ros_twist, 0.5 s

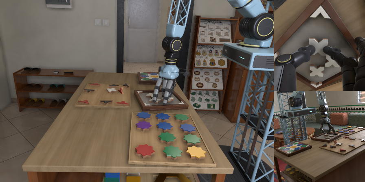R 511 88 52, -1 0 -100, 54 84 0, 18, tips 0 -22 176, 30 94 176, 0 19 178, -30 94 176. Base. Camera 680 1173 466, 0 -94 -34, -100 -2 4

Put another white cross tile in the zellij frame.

twist: {linear: {x: 0.000, y: 0.000, z: -0.015}, angular: {x: 0.00, y: 0.00, z: 0.00}}
gripper: {position: 0.003}
thumb: {thumb_x: 0.000, thumb_y: -0.011, thumb_z: 0.003}
index: {index_x: 0.000, index_y: 0.010, index_z: -0.004}
middle: {middle_x: 0.000, middle_y: 0.016, middle_z: 0.006}
ring: {ring_x: 0.000, ring_y: 0.014, ring_z: -0.005}
cmd_vel: {linear: {x: 0.000, y: 0.000}, angular: {z: 0.000}}
